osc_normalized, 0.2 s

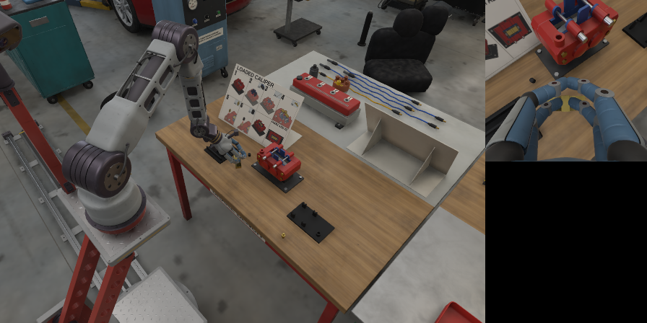R 659 45 108, 49 -38 -78, -61 -79 0, 0, tips 18 -2 145, 18 7 146, -18 10 146, -18 -13 145. Base. Camera -18 -668 1149, 47 48 -74, 71 -70 -1

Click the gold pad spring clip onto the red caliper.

[0.188, -0.180, 0.227, 0.001, -0.006, 0.301, 1.00, 0.000, 0.000, 0.000, 0.000, 0.000, 0.000, 0.000, 0.000, 0.000, 0.000, 0.000, 0.000, 0.000, 0.000, 0.000]
